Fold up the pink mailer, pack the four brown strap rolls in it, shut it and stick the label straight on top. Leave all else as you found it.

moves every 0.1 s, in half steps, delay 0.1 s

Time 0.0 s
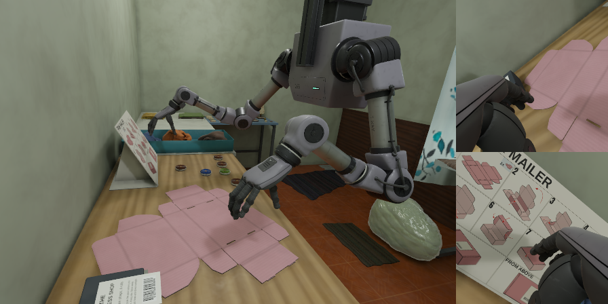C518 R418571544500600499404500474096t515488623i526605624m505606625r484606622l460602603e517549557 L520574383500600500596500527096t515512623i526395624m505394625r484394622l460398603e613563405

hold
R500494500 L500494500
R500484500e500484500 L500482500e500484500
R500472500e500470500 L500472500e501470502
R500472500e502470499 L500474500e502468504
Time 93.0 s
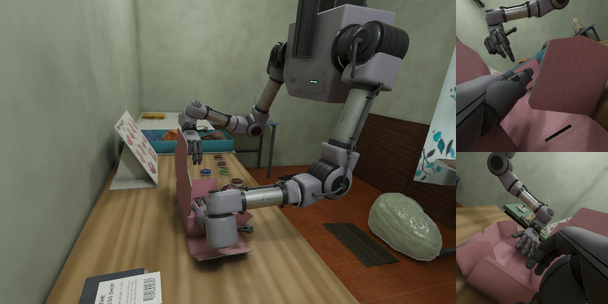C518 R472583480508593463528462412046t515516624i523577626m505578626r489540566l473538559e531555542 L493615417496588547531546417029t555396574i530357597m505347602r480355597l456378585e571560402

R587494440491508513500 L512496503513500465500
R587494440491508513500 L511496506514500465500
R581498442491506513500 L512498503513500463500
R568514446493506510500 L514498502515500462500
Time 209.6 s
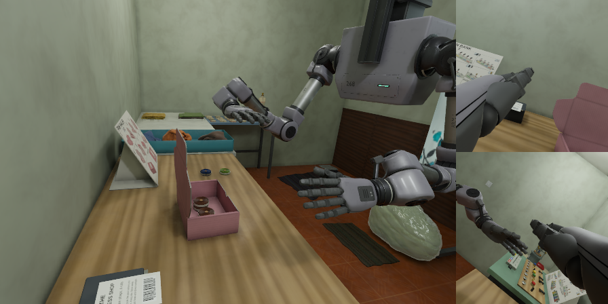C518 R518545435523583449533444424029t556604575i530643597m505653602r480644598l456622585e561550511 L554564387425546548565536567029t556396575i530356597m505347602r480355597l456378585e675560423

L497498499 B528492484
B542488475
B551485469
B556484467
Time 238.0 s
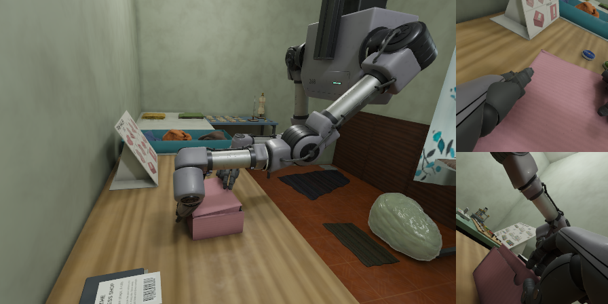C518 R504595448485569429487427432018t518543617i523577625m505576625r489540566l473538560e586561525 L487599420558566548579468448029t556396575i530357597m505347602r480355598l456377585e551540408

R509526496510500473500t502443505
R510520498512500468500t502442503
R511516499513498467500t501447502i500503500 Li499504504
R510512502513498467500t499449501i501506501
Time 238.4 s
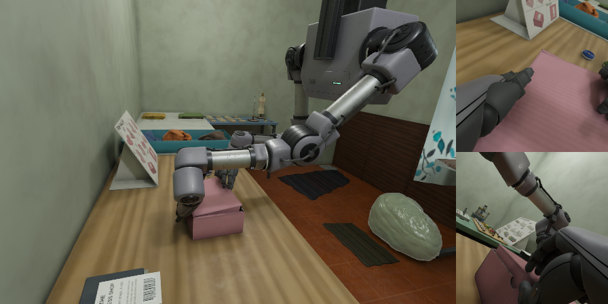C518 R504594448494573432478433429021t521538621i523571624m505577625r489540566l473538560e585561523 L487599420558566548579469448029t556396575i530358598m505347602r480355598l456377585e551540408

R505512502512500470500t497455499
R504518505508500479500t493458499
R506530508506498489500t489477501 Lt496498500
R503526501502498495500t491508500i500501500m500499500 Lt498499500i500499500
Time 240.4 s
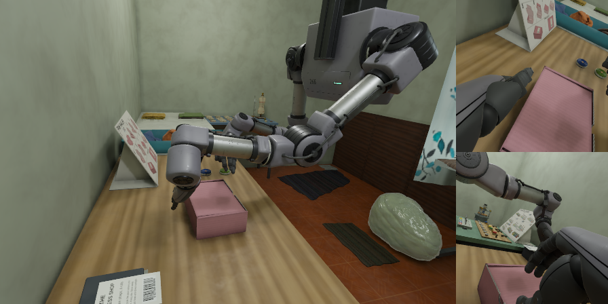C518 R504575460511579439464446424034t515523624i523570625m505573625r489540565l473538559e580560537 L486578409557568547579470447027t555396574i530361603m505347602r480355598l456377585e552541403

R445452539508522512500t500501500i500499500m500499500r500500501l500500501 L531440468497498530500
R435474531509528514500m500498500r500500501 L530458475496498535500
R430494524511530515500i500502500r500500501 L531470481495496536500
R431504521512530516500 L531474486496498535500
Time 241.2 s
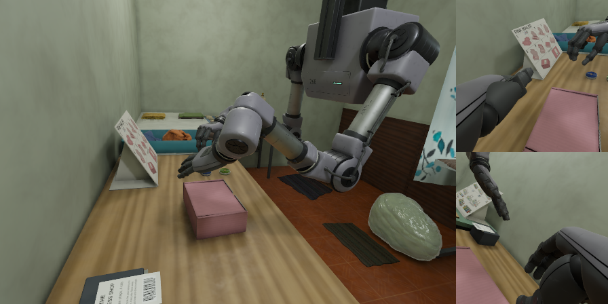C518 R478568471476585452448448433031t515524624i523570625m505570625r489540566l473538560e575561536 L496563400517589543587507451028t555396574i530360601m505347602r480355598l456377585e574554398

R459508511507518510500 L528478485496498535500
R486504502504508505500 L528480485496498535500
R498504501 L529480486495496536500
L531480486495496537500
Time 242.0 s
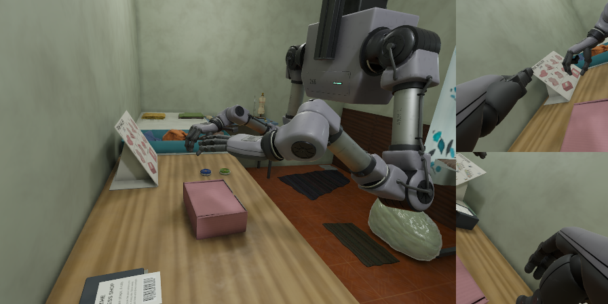C518 R468569474465585461443447437031t515524624i523570625m505570625r489540566l473538560e573562529 L506553394467588536574547452028t555396574i530360601m505347602r480355598l456377585e610556381

L516490492499498521500
L505498496500500509500
hold
hold
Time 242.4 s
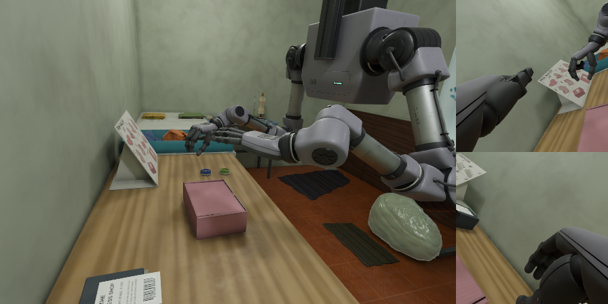C518 R468569474464585461443447437031t515524624i523570625m505570625r489540566l473538560e573562528 L509550392453582533566558452028t555396574i530360601m505347602r480355598l456377585e622551374

hold
hold
B501503502
B504512508
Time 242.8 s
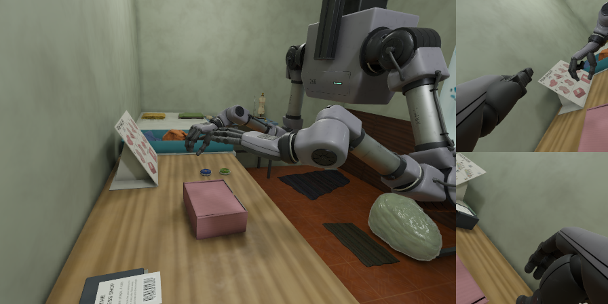C518 R468569474464585461443447437031t515524624i523570625m505570625r489540566l473538560e573562528 L509550392453582533566558452028t555396574i530360601m505347602r480355598l456377585e622551374

B507524517
B511538526
B513548533
B515556539
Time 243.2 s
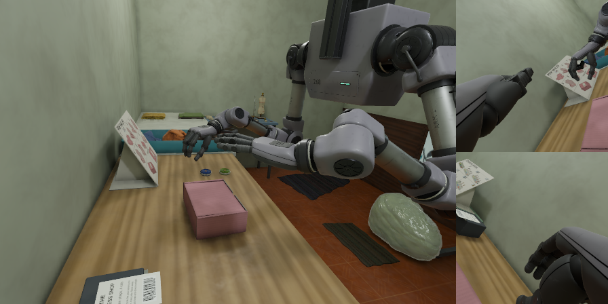C518 R469569455467585459447447434031t515524624i523570625m505570625r489540566l473538560e571562518 L514551375451582531569558456028t555396574i530360601m505347602r480355598l456377585e627552366

B516560542
B517561542
B516559541
L501500502 B515554538
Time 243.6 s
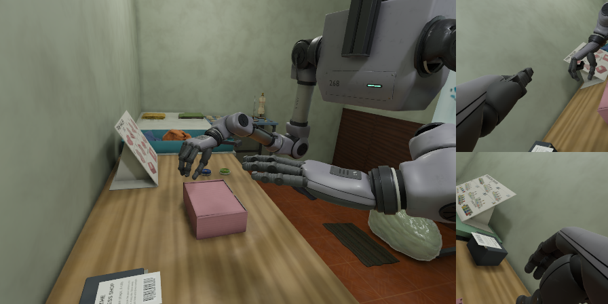C518 R475569412472585455455447428031t515524624i523570625m505570625r489540566l473538560e569562488 L529550338448582524574558465028t555396574i530360601m505347602r480355598l456377585e642551344

B513547533
B510536525
B507525518
B503511508
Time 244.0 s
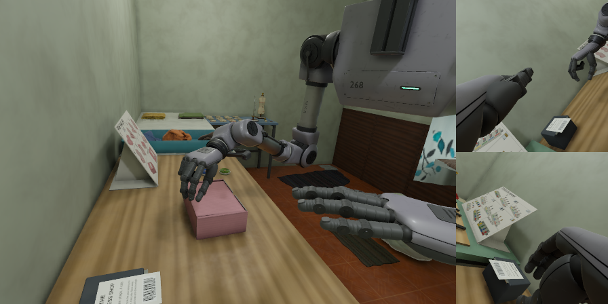C518 R482569382476585453462447424031t515524624i523570625m505570625r489540566l473538560e569562464 L543550314446582519577558472028t555396574i530360601m505347602r480355598l456377585e656551328

hold
hold
hold
hold
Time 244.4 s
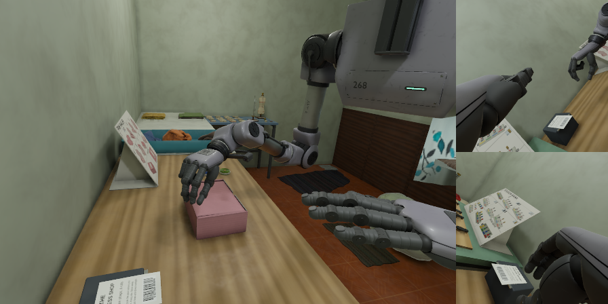C518 R483569380476585453462447424031t515524624i523570625m505570625r489540566l473538560e569562461 L544551312446582519577558472028t555396574i530360601m505347602r480355598l456377585e658551326

hold
hold
R487534473491500504500
R475570447482500508500
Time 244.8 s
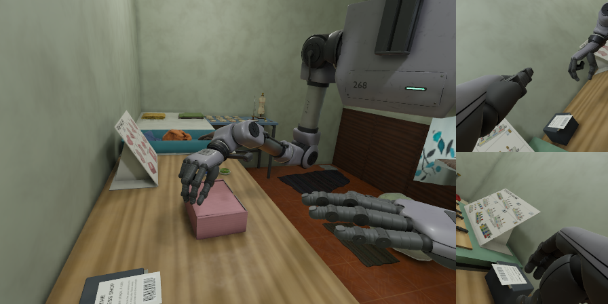C518 R483570379476585452463447424031t515524624i523570625m505570625r489540566l473538560e569562461 L544550312446582519577558472028t555396574i530360601m505347602r480355598l456377585e658551326

R471586434476500511500
R469584435477500513500
R469582433477500513500
R468574431478500510500
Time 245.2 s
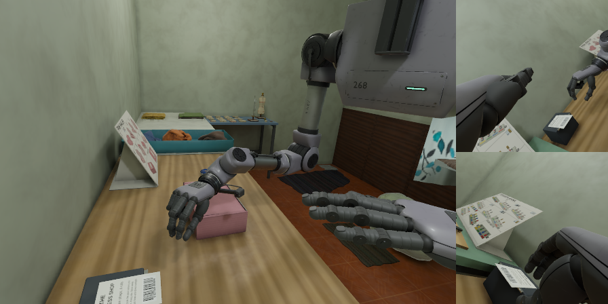C518 R476587365470574439467432434031t515524624i523570625m505570625r489540566l473538560e567562454 L544550312446582519577557472028t555396574i530360601m505347602r480355598l456377585e658552326

R472548445487500506500
R476522458495500503500
R480508463
R482502462
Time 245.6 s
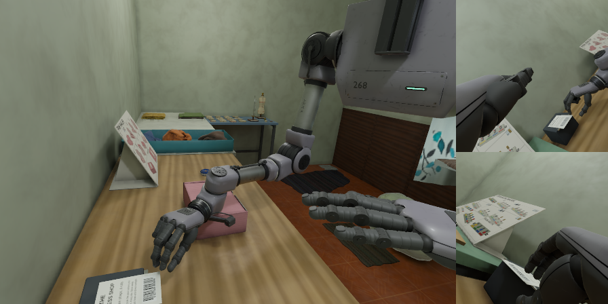C518 R471596354467567433470426440031t515524624i523570625m505570625r489540566l473538560e557561446 L544550312446582519577557472028t555396574i530359601m505347602r480355598l456377585e658552326

R482500462
R484500466
R488500479
hold
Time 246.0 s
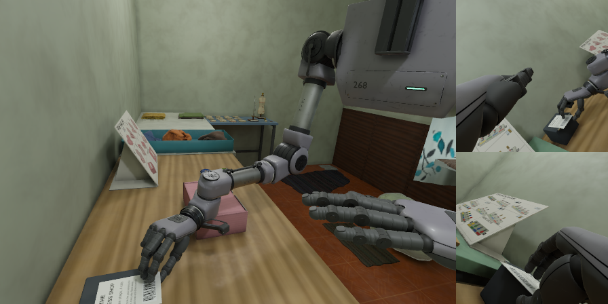C518 R467596346467567433470426440031t515524624i523570625m505570625r489540566l473538560e552560438 L544550312446582519577557472028t555396574i530359600m505347602r480355598l456377585e658552326

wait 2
Rt500502500i500498500m500498500
Rt500505500i500495500m500495500
Rm500495500
Rt500504500i500495500m500495500
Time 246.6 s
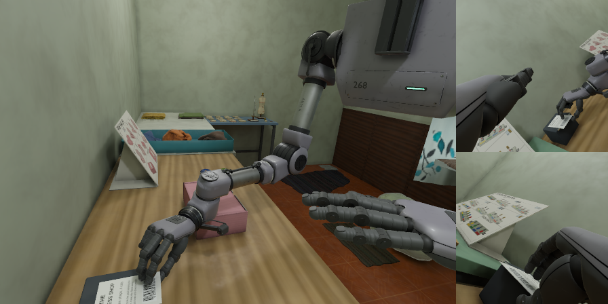C518 R467596346467567434470426440027t515526624i522568625m505568625r489540566l473538560e552560438 L544550312446582519577557472028t555396574i530359600m505347602r480355598l456377585e658551326

Rt500504500i500495500m500495500
Rt500504500i500495500m500495500
Rt500504500i499495500m500495500
Rt500504500i499495500m500495500
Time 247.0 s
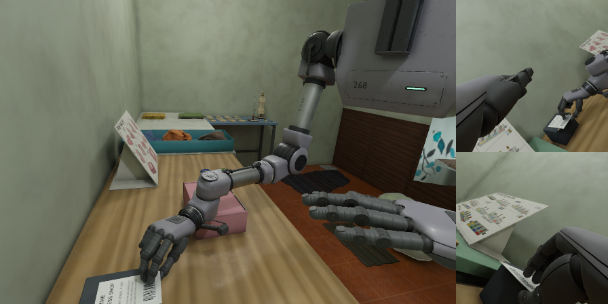C518 R467596346467567434470426440016t515531624i522562625m505562625r489540566l473538560e552560438 L544550312446582519577557472028t555396574i530359600m505347602r480355598l456377585e658551326

Rt500504500i499495500m500495500
Rt500504500i499494500m500495500
Rt500504500i499494500m500497500
Rt500505500i500497499m500499499
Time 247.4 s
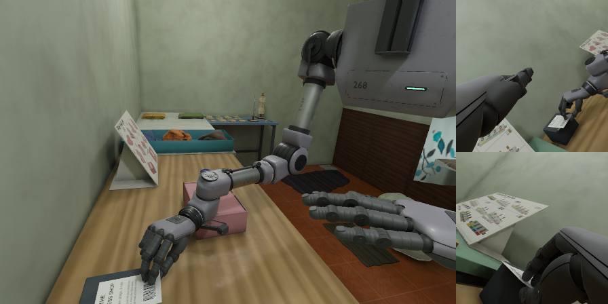C518 R467596346467567433470426440007t515535624i521556626m505557626r489540566l473538560e552560438 L544550312446582519577557472028t555396574i530359600m505347602r480355598l456377585e658551326

Rt500505498i500497498m500496497l500500499
Rt500507497i500497498m500494497r500500498l500500498
R499498498t500507498i500496499m500491497r500500497l500500497
R501486502t500507498i500495499m500491497r500500497
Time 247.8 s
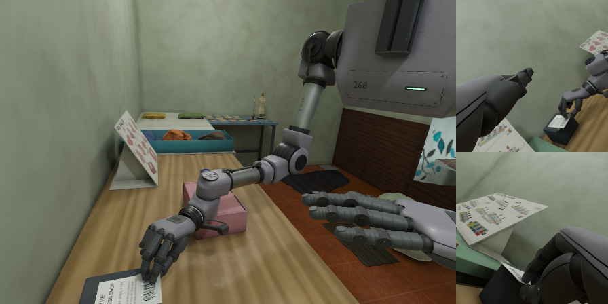C518 R467595346467567433470426440002t515538624i521553625m505557626r489540566l473538559e552560438 L544550312446582519577557472028t555396574i530359600m505347602r480355598l456377585e658551326

R503474505t501508498m500491497r500500497l500500498
R503468507t501509497i500494498l500500498
R505462511t502510497i499493498r500501497l500500498 Li500500499
R508446516t502511496i499493497l500500498
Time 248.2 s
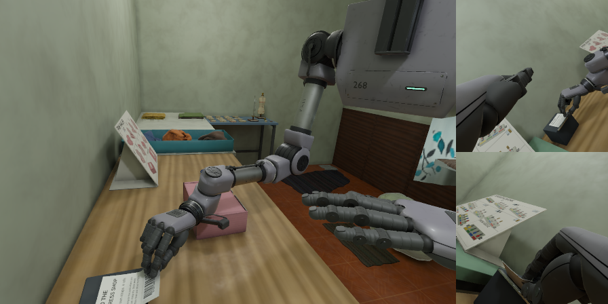C518 R467591347468567434470426440000t515540623i521552625m505551624r489540562l473538556e554560438 L544550312446582519577558472028t555396574i530359600m505347602r480355598l456377585e658551326

R512434525502500499500t502512496i499492497m500495498r500501497l500500498
R516422534504500498500r500501497l500501498 Li501496495
R520416539505500497500t502515495i499491497m500494497l500501498
R521412541t502516493i499490496m500493496r500501498l500501498
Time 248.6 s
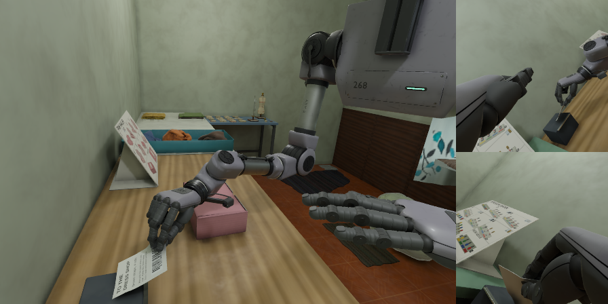C518 R470575353468569435470427438000t515540624i521551625m505551625r488541558l473538553e562562442 L544550312446582519577558472027t555396574i530361602m505347602r480355598l456377585e658551326

R518420538504502498500t502517493i499489496m500492496
R511450524t502519492i499488495r500501499l500501499
Rm500492496
Rt502516494i499490496m500493497l500501499
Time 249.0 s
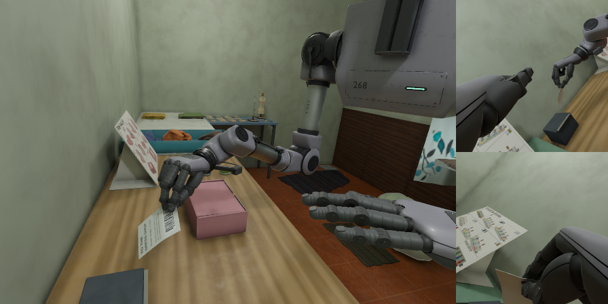C518 R474562360468571437468429437000t515541624i521551625m505551625r488542556l472539552e564562444 L544550312446582519577558472028t555396574i530360601m505347602r480355598l456377585e658551326

Rt502513496i499492497m500495498
Rt502513495 B499499499
B494495493
B485489481
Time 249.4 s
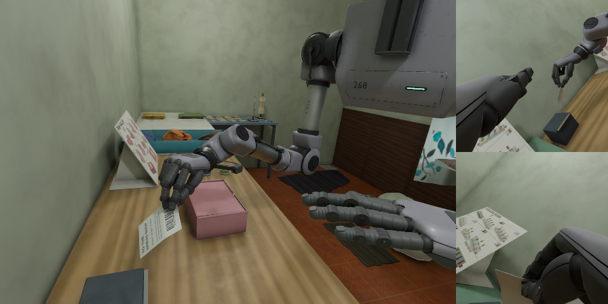C518 R474562360468570437468429437000t515540624i521551626m505551625r488543556l472540551e565562445 L544550312446582519577557472028t555396574i530360601m505347602r480355598l456377585e658551326

B474482466
B462476453
B454471443
B448467436
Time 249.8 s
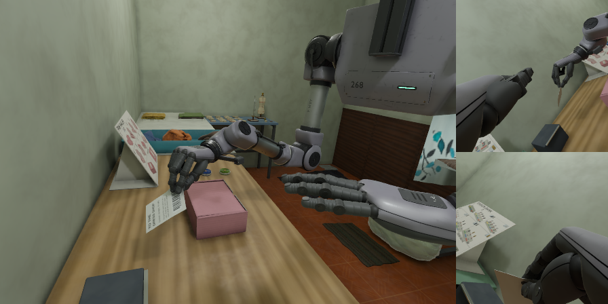C518 R474562389461570440462429441000t515540624i521551626m505551625r488543556l472540551e576562467 L539550334448582525573557464028t555396574i530360601m505347602r480355598l456377585e653552337

B447466434
B446467433
B448468436
B452470440
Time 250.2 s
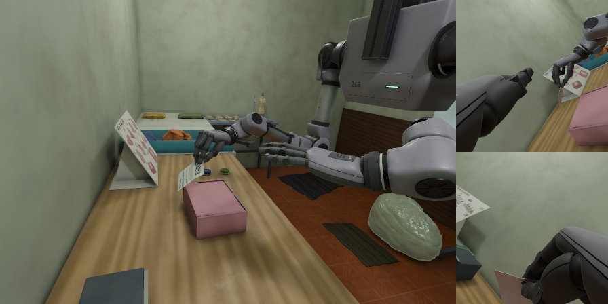C518 R482562434452571448452429448000t515540624i521551626m505551625r488543556l472540551e592562490 L536551369453582533566557452028t555396574i530360601m505347602r480355598l456377585e649552350

B461475451
B471481463
B481488476
B493495490
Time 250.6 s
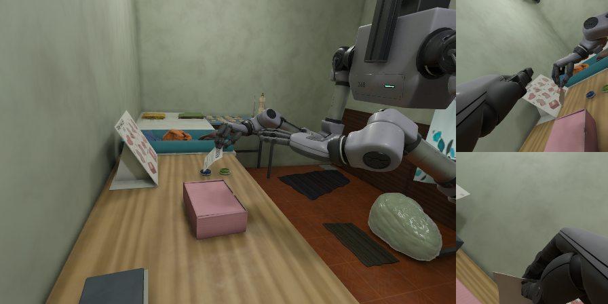C518 R496562474444570456445429457000t515540624i521551626m505551625r488543556l472540551e614562512 L540551401459582540558557442028t555396574i530360601m505347602r480355598l456377585e648552365

hold
hold
hold
hold
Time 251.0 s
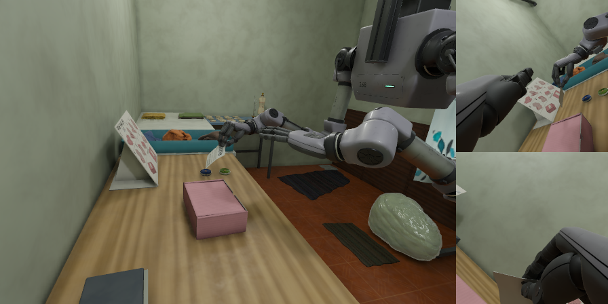C518 R496562476444570457444429457000t515540624i521551626m505551625r488543556l472540551e614562512 L539550402459582541557557442028t555396574i530360601m505347602r480355598l456377585e648551365

hold
R493504475486496493500 L469524486488508493500
R486508451474494488500 L439548473477516484500
R477506442469492486500 L421552468474518481500
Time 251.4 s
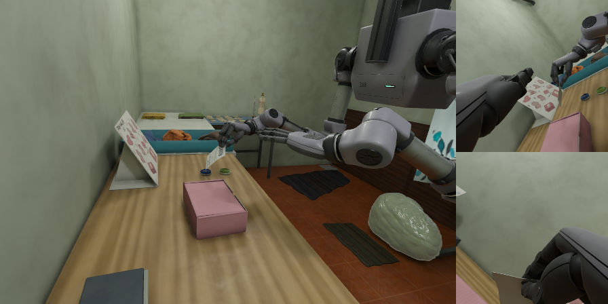C518 R497563474446570453443429459000t515540624i521551626m505551625r488543556l472540551e614562512 L538553401462584539557554438028t555396574i530359601m505347602r480355598l456377585e644553367

R481508440466492485500i499491496 L426554469472518482500
R483512440466492483500t502515495 L427558468471518480500
R482510442468492484500t503517494i499490496m500494497 L428556470471518480500
R482510442468492484500t502515494i499491496m500495497 L426556470472518482500
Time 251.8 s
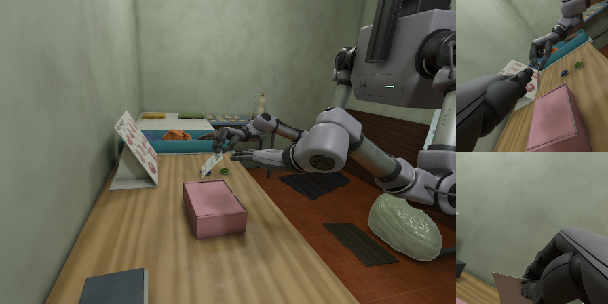C518 R493564460456562435437427473000t515540624i521551625m505551625r488543556l472540551e608561506 L522565394479594525553533422028t555396574i530359601m505347602r480355598l456377585e617554378

R481510440466492485500t503516494i499489496m500494497 L426558470472518482500
R481510440466492485500t503518492i499488494m500493496 L428558470471518480500
R483510446469492486500t503519492m500492496 L432554472474516481500
R491506467482494491500 L457534483482510491500
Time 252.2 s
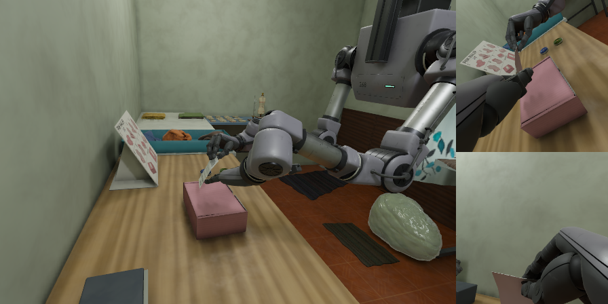C518 R489566447467549419430430487000t515541624i521551626m505551625r488543556l472540551e601558502 L507578387495600508545509411028t555396574i530359600m505347602r480355598l456377585e592544386

R499504487i499488495 L485514492492504497500
Rt502516494i499489496m500494497
R500502500500500500500t502513495i499490496m500495498r500500499
hold
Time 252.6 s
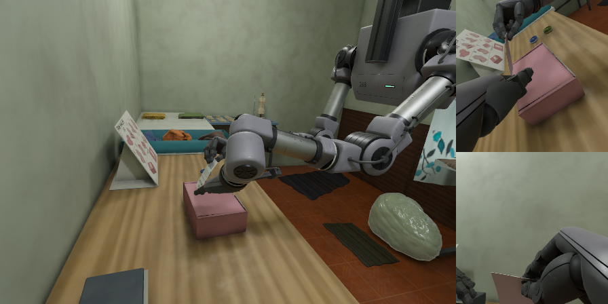C518 R488567442471544415427432490000t515541624i521551625m505551625r488543556l472540551e598557501 L502582384500600500540500408028t555396574i530359600m505347602r480355598l456377585e583537388

L500500500
Ri499491496
hold
hold
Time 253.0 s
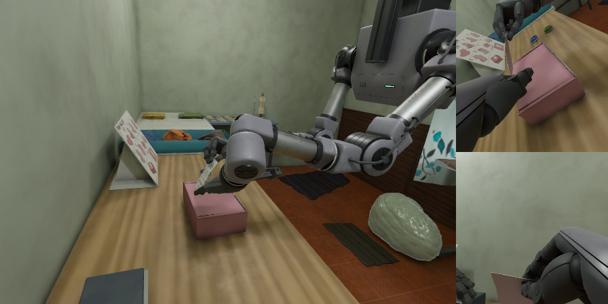C518 R488567442471543415427432490000t515541624i521551625m505551625r488543555l472540551e598557501 L502582384500600500541500409028t555396575i530359600m505347602r480355598l456377585e584537388

R501500497
hold
hold
hold
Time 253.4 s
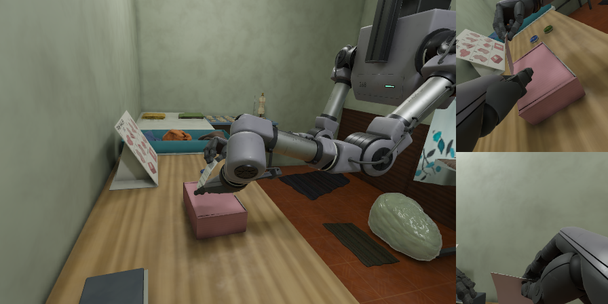C518 R488567442471543415427432490000t515541624i521551625m505551626r488543555l472540551e598557501 L502582384500600500541500409028t555396574i530359600m505347602r480355598l456377585e584537388

R495514498511492504500
R491530495520484506500
R493534499519486507500
R501534502512490503500
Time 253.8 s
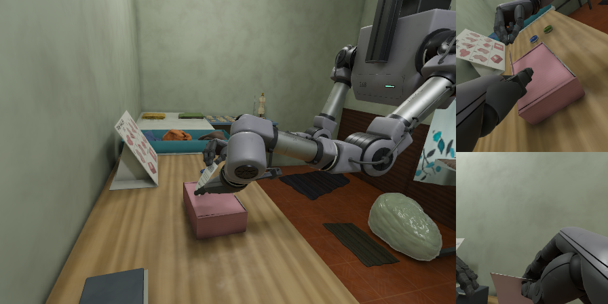C518 R487570441474549416429432482000t515541624i521551625m505551626r488543555l472540551e594556502 L502582384500600500541500409028t555396575i530359600m505347602r480355598l456377585e584537388

R511532506505494502500
R518526505
R523526507501500502500
R524524509499502503500
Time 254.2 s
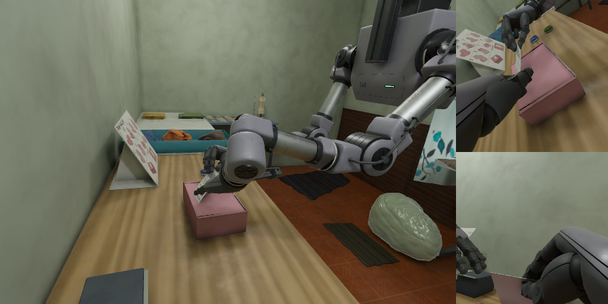C518 R489576442477553418432431474000t515540624i521551625m505551626r488543555l472540551e593556504 L502582384500600500541500409028t555396574i530359600m505347602r480355598l456377585e584537388

R514516507
Li500500499
hold
hold
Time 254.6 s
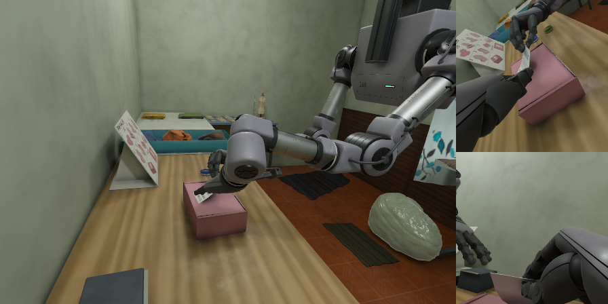C518 R492580443476552418433430475000t515540624i521551625m505551626r488543555l472540551e596558505 L502582384500600500541500409028t555396574i530359601m505347602r480355598l456377585e584537388

R507506501500504500500 L487514535i501496495
R514514502501508502500 L476528566
R520524506500506504500 L472534586
R519528507499502507500 L470534582
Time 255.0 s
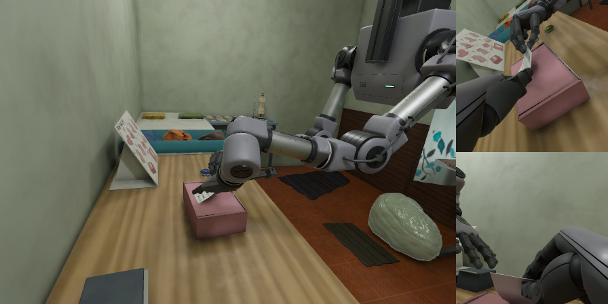C518 R493581444474552419432430477000t515540624i521551625m505551626r488543555l472540551e599558505 L499585391500600500541500409027t555396574i530360602m505347602r480355598l456377585e582537393

R515534504497500508500 L468532583
R511532504497500508500 L471530575
R508520503498500505500 L484534545
L497534512
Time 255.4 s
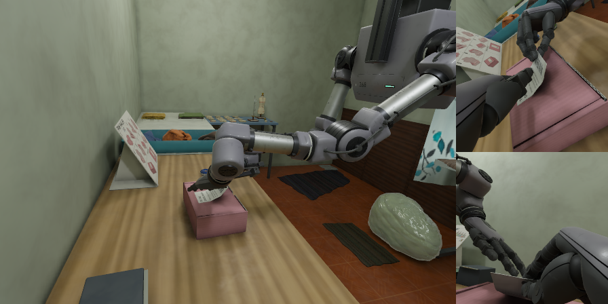C518 R496588445470549418436426479000t515540624i521551625m505551626r488543555l472540551e600559508 L493592408500600500541500409028t555396575i530360601m505347602r480355598l456377585e577533403

L502536495
L502536495
L500536496
R500500500 L503534496
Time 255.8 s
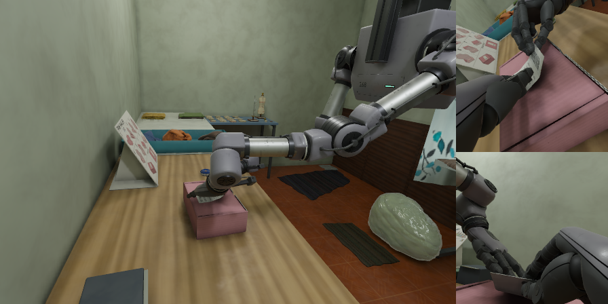C518 R497588445469549418437425479000t515540624i521551625m505551626r488543555l472540551e600559508 L493600409500600501541500409029t555396575i530359600m505346600r480355598l456377585e574529403

L505528497497500499500i500499498m500500501
L506520499i500500499m500504506
Li500504503
Li500501500m500505506r500502503
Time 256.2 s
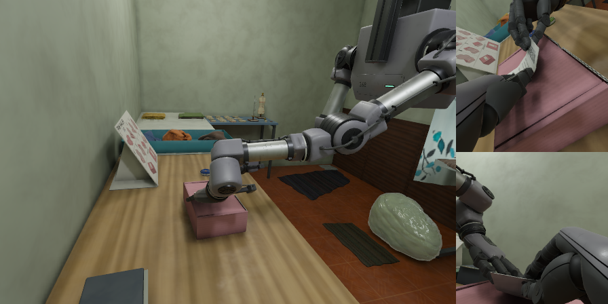C518 R497588445469549418437425479000t515540624i521551625m505551626r488543555l472540551e600559508 L492603409498600503540504408032t555396574i530356596m505342596r480354595l456377585e573528402

Li500504503m500507508
Li500500499m500507509r500503503
Li500504503m500507508
R503500501 Li500500498m500508509r500502502
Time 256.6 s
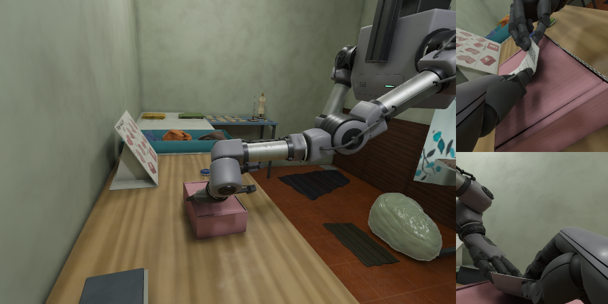C518 R497588445469549418437425479000t515540624i521551625m505551626r488543555l472540551e600559508 L492602409497600504540505408031t555396574i530357597m505343597r480354597l456377585e573529401

Li500499496m500507508r500502503
Li500498495m500509510r500502503
Li500500497
Li500499498
